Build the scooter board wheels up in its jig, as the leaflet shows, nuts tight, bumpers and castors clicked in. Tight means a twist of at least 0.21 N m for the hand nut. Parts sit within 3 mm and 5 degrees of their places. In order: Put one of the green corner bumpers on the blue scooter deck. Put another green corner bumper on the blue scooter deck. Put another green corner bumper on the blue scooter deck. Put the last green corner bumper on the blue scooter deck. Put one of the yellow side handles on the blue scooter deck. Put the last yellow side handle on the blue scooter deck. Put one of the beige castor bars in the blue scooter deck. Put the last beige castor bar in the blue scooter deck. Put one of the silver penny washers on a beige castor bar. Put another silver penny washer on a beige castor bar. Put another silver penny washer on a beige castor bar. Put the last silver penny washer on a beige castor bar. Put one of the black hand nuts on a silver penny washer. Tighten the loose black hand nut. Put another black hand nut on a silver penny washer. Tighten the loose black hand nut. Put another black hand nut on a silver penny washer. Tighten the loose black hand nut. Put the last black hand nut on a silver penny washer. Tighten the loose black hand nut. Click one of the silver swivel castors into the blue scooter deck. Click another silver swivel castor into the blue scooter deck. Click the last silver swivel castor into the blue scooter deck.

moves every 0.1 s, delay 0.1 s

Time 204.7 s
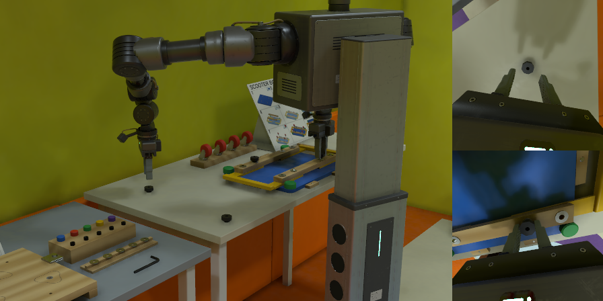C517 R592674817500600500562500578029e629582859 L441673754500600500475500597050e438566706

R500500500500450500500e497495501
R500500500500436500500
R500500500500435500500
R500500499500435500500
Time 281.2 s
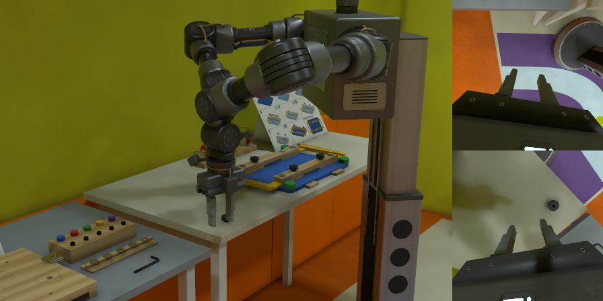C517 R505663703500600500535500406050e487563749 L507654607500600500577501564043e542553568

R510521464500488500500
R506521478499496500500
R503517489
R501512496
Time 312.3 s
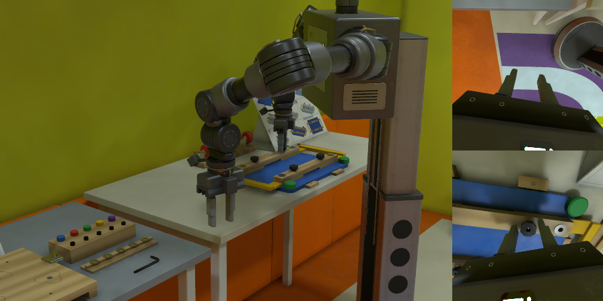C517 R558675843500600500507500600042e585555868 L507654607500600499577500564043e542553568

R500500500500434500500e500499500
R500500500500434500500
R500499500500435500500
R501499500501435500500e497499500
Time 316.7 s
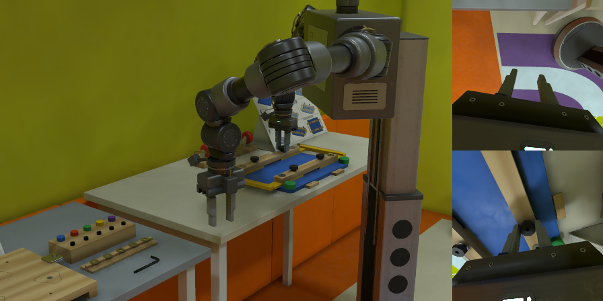C517 R558675843500600501448499585029e585555868 L507654607500600499577501564043e542553568

R500499499499549500500
R500500500500491500500e501499500
hold
R500500500501481500504
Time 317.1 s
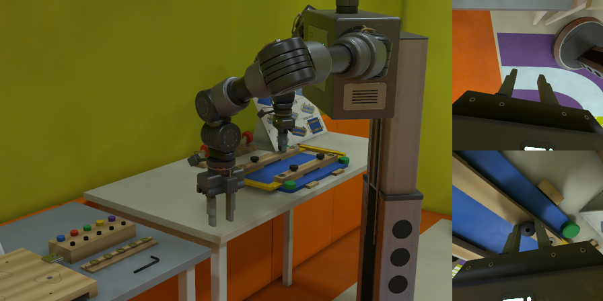C517 R558675843500600500461500592029e585555868 L507654607500600499577501564043e542553568

hold
hold
R500499500500520500490
R501499500500537500500
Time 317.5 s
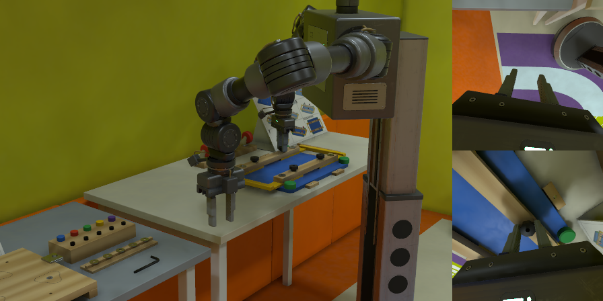C517 R558675843500600501467499594029e585555868 L507654607500600499577501564043e542553568

R501499500500532500500
hold
hold
hold
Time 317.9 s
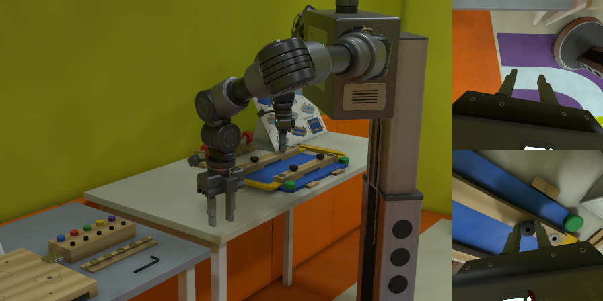C517 R558675843500600501493499600029e585555868 L507654607500600499577500564043e542553568

hold
hold
R501499500500502500520
hold
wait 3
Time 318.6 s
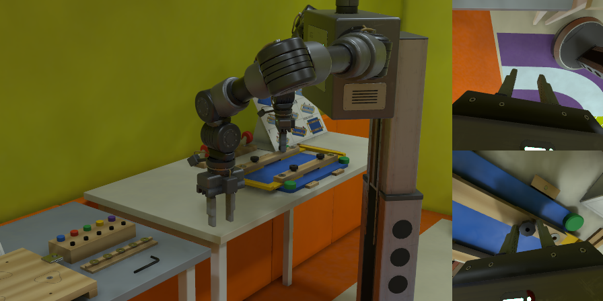C517 R558675843500600501494499600049e585554868 L507654607500600499577500564043e542553568

hold
R499498500
R499490500
R499481500500501500500
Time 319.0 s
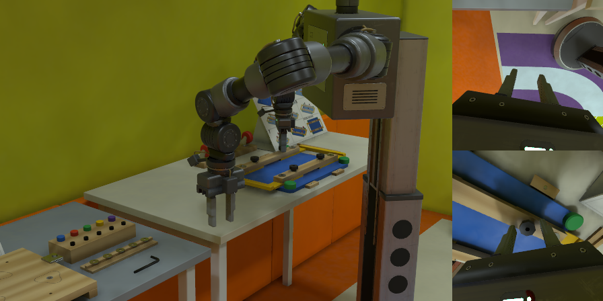C517 R558674843500600500494500600049e586554868 L507654607500600499577500564043e542553568

R492470503500505500500e519489497
R481464509501511500500e517492497
R463466516500519500500e501495500
R449474523500525500500e483502503
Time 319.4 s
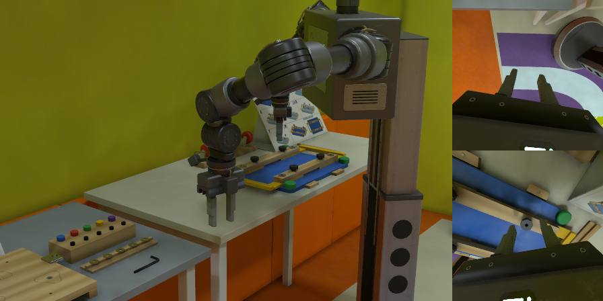C517 R551661846500600501508499600049e592550868 L507654607500600500577501564043e542554568

R439482527500529500500e467510504
R437489529500530500500
R437493528500529500500
R441496526500525500500
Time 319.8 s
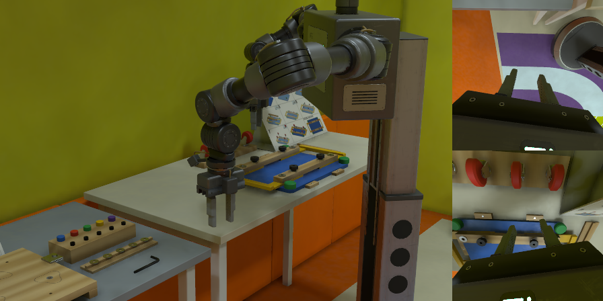C517 R527655857500600500547500588049e578555869 L507654607500600499577501564043e542553568

R450503522500518500500
R460509518500512501500
R474514512501506501500
R486515507
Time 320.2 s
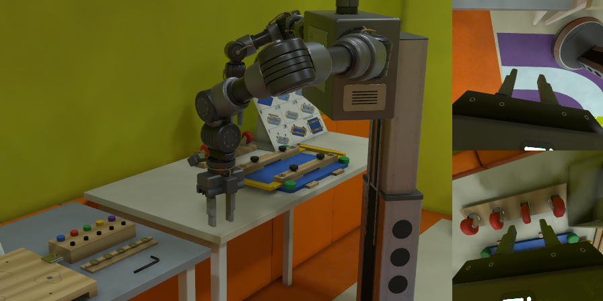C517 R510658864500600499563500578049e564560867 L507654607500600499577500564043e542553568

R495512503
R499507501
hold
R500501500
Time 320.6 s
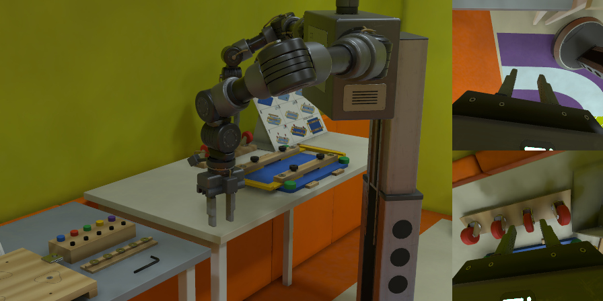C517 R509662864500600500563500578049e561561867 L507654607500600500577501564043e542553568

hold
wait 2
R500504500500499500500
R500511500
R500523500
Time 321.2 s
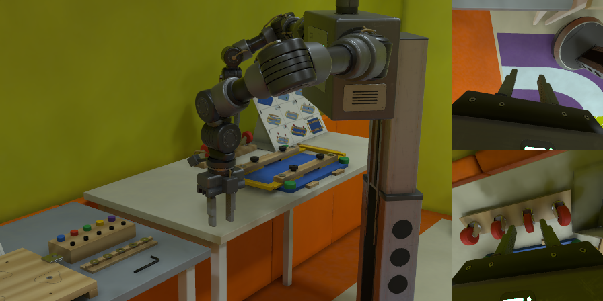C517 R509663864500600500562500578049e560561867 L507654607500600500577501564043e542553568

R500533501500499500500
R500535501
R500530500
R500520500500500500500
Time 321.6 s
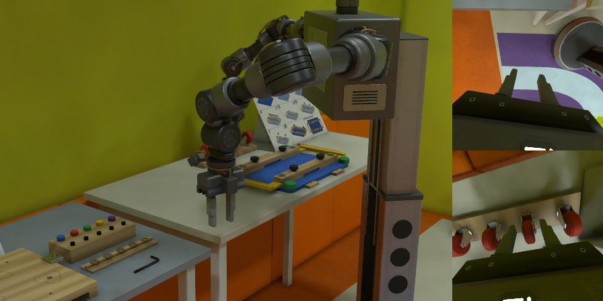C517 R508675865500600500561500579049e555566865 L507654607500600499577500564043e542553568

R501511500
hold
hold
hold
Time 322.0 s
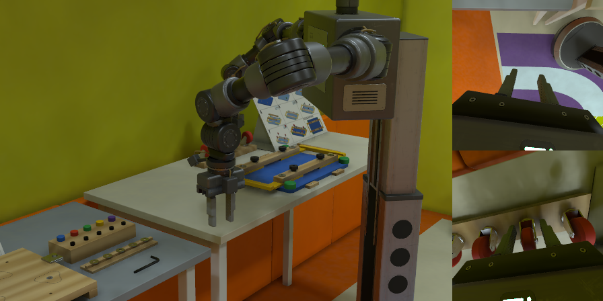C517 R509679865500600500561500579049e553567865 L507654607500600500577501564043e542553568

R500500500500500500469
hold
hold
hold
hold
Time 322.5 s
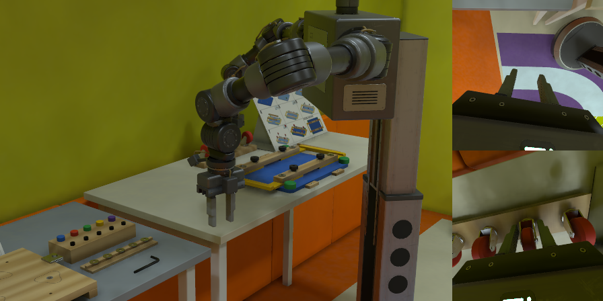C517 R509679865500600500561500579028e553567865 L507654607500600499577500564043e542553568

hold
R500495500
R500486500
R504475499500496500500
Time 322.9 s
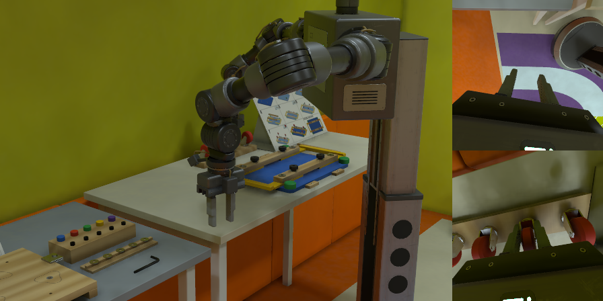C517 R509679865500600500561500579028e554567865 L507654607500600499577500564043e542554568

R513465498500488500500
R527464496500475500500
R542471494500463500500
R551480492500455500500e547480505
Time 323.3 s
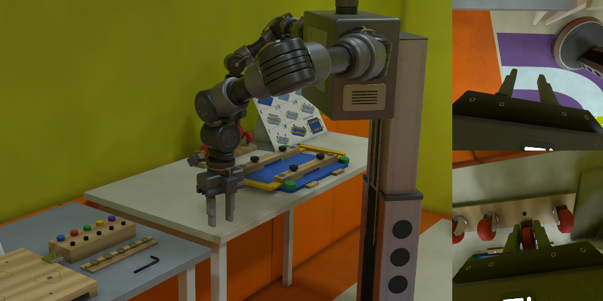C517 R515666864500600501542500591028e567558868 L507654607500600499577500564043e542553568

R553487492500452499500
R551492492499451499500
R551494493499451499500
R551496493500453500500e539480495
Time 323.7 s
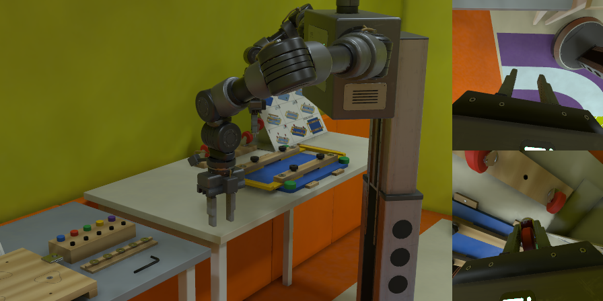C517 R534661861500600501485499599028e580553869 L507654607500600499577501564043e542553568

R554498492500454500500e540481493
R553502492500461500500
R547507493500472500500
R535511495500483500500
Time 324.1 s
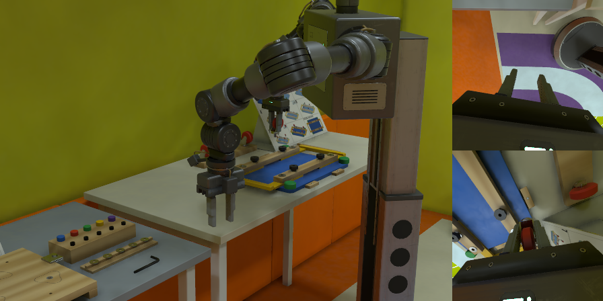C517 R557661859500600500428500569028e598544866 L507654607500600500577501564043e542553568

R520514497
R509513499
R503509500
R501504500
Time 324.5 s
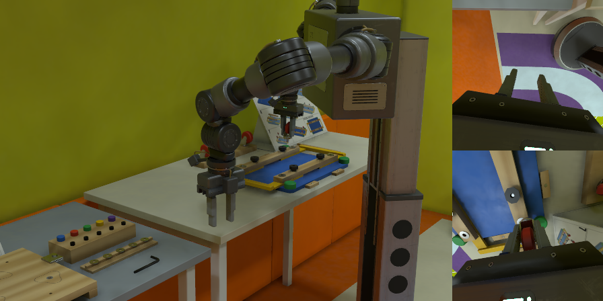C517 R564666858500600500421500561028e598545866 L507654607500600499577500564043e542553568

R500501500
hold
hold
hold
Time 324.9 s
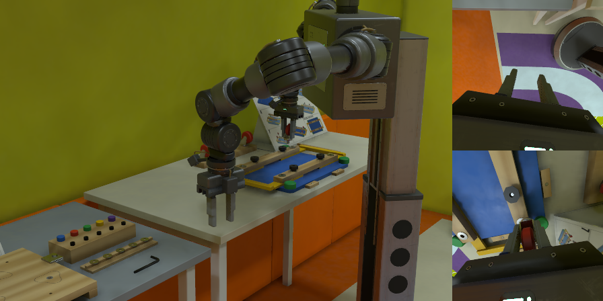C517 R565667858500600500421500562028e598545866 L507654607500600500577501564043e542553568

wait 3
R501500499
R503501498
R505501498
R507501498
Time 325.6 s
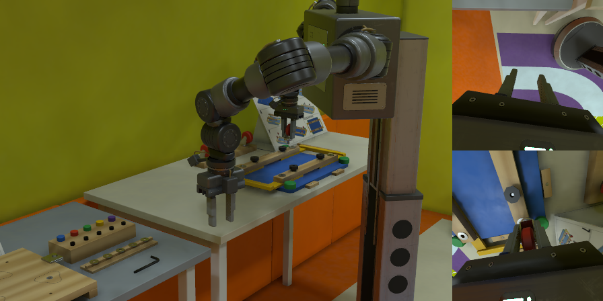C517 R565667857500600500421500562028e598545866 L507654607500600499577500564043e542553568

R507501498
R506501498
R506502499
R505503499
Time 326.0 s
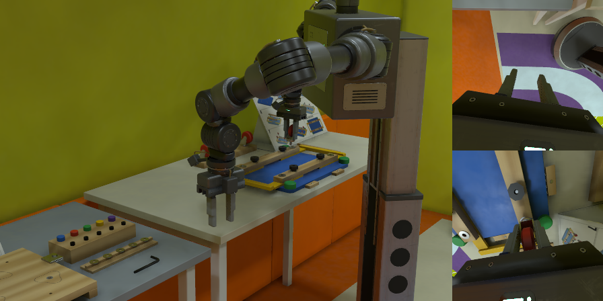C517 R568667857500600500421500562028e599545866 L507654607500600499577501564043e542553568

R503504500e502504500
R501505500e499504501
R500505500e498505501
R500505500e497505501
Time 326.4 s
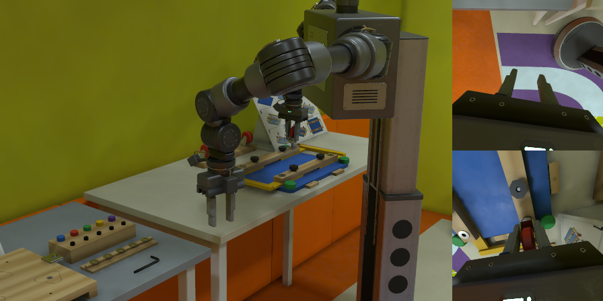C517 R569669857500600500421500562028e599546866 L507654607500600500577500564043e542553568

R500506499
R500506499
R500506500
R500506500
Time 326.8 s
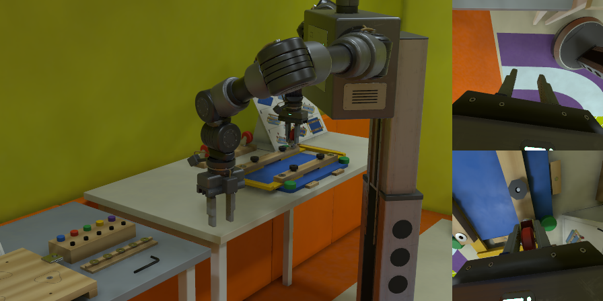C517 R569672856500600500421500562028e598547866 L507654607500600499577500564043e542553568

R500506500
R500505500
R500505500
R500507500
